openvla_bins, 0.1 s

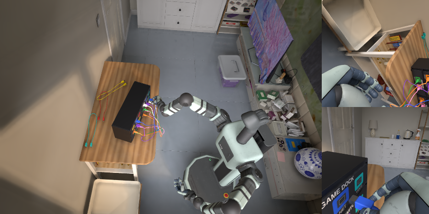R -72 -57 1796, -70 9 71, 35 -82 45, 5, tips 14 27 104, 13 52 105, 6 37 54, -8 36 48. L 112 493 1447, -32 -84 44, 54 -54 -65, 24, tips 12 -21 104, 18 -58 106, 3 -57 105, -10 -58 102. Base. Camera 1658, 5 -55 -83

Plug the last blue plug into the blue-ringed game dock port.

128 128 128 128 128 128 0 128 128 128 128 128 128 128 128 128 128 128 128 128 128 128 128 128 128 74 128 128 128 128 128 128 128 128 128 128 128 128 128 128 128
